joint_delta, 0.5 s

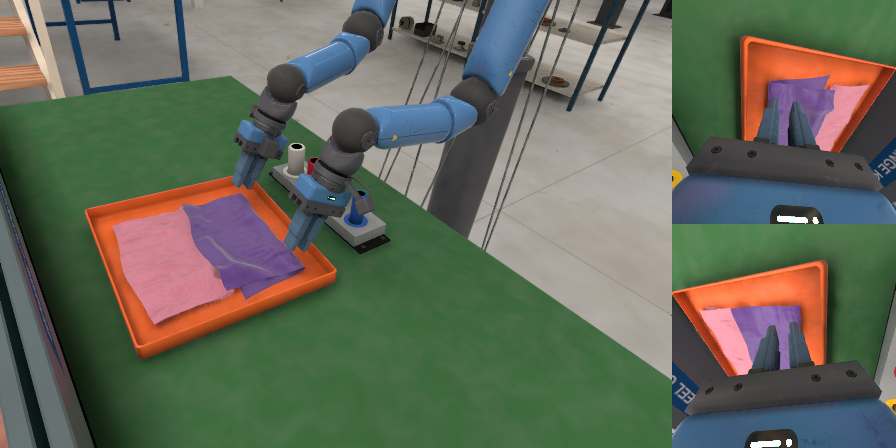R joints -33 28 61 -12 -65 -61, 612 77 59, 43 5 -90, -89 -11 -44, 17. L joints 11 9 88 2 -71 -94, 584 307 60, 44 5 -90, 89 11 44, 17. Torso joints 747. Base. Camera 847 870 569, -42 -69 -60, -89 45 10

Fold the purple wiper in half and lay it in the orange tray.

R532399799525309428563 L580458693532344431556 B500500500
